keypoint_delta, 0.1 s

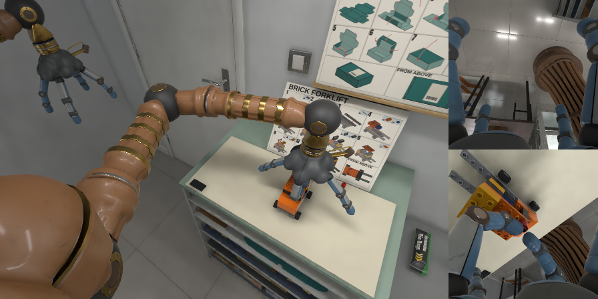R 187 613 403, 0 100 0, -60 0 -80, 7, tips 0 -14 162, 141 0 161, 0 12 160, -141 0 162. L -550 413 689, 0 100 0, 96 0 29, 195, tips 0 110 179, 110 0 179, 0 -110 179, -110 0 179. Base. Camera 748, -6 71 70, 100 9 0

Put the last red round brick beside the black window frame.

R500500500508500511492500490t500494500i503500497m500507501r497500497 L500500500 B500500500
